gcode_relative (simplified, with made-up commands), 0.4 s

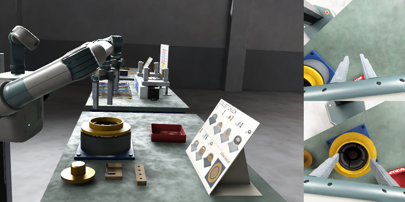R 451 7 215, -1 0 -100, 37 93 -1, 102. L 436 357 236, -1 0 -100, 34 94 0, 37. Base. Camera 756 -1365 520, -6 98 -20, 100 7 5

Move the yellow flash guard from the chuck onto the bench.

T1 G91 G1 X10.0 Y-5.5 Z-15.4 A0.2 B-0.1 C-24.9 S102.0
T2 G91 G1 X14.2 Y-27.8 Z-12.7 A-0.1 B-0.3 C-22.7 S19.9
